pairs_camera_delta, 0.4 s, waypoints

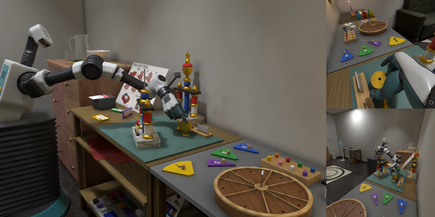R 104 43 1336, 64 76 14, -9 26 -96, 49, tips 15 3 125, 15 91 126, 6 43 74, -10 41 66, -22 39 59. Base. Camera 1210, 0 -96 -27

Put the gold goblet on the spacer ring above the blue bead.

position x=+0 y=+23 z=+7 grip=-8 thumb thumb_x=+0 thumb_y=+8 thumb_z=+0 index index_x=+0 index_y=-4 index_z=+0 middle middle_x=+0 middle_y=+0 middle_z=+0 ring ring_x=+0 ring_y=+0 ring_z=+0 little little_x=+0 little_y=+0 little_z=+0 | base forward=+0 left=+0 turn_left=+0.0
